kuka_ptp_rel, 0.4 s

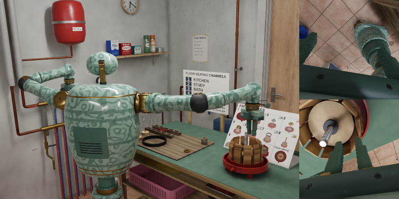R joints 82 121 -77 68 -124 116 -42, 65 -772 222, -1 -2 -100, -76 -66 2, 22. L joints 155 73 -132 117 152 -121 81, 360 376 295, 0 0 -100, 0 -100 0, 110. Torso joints 387. Base. Camera -1399 -614 714, 95 23 -21, 23 -97 -3

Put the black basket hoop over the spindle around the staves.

R: PTP_REL {A1 5.17, A2 4.46, A3 -1.01, A4 24.69, A5 -1.05, A6 1.78, A7 12.02}
L: PTP_REL {A1 -0.09, A2 0.04, A3 0.00, A4 0.04, A5 -0.11, A6 0.07, A7 -0.03}
